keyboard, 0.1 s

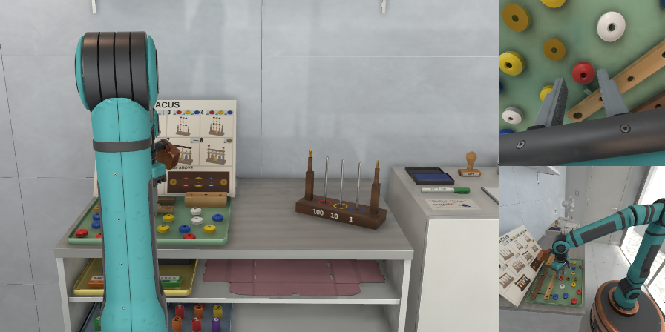R -273 554 1352, 0 100 0, -86 0 51, 38. Camera 599, 0 31 95, 100 0 0

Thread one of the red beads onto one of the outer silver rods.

> f5
